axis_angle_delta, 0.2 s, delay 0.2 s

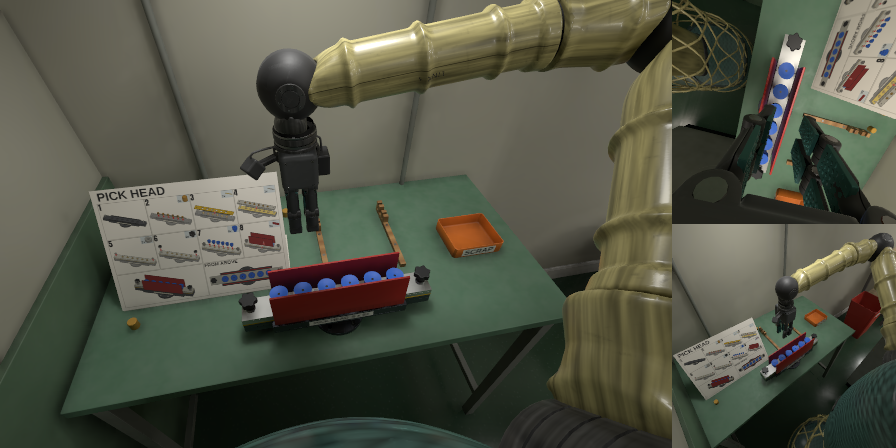R 551 -139 1177, 0 0 -100, 98 -20 0, 31. Base. Head -22 44. Camera 127 -32 1575, 67 -27 -70, -37 -93 0

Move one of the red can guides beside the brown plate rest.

position: 2.5 -6.4 -5.9; rotation: -0.80 -0.59 -0.11 0.4
base: 0.0 0.0 0.0
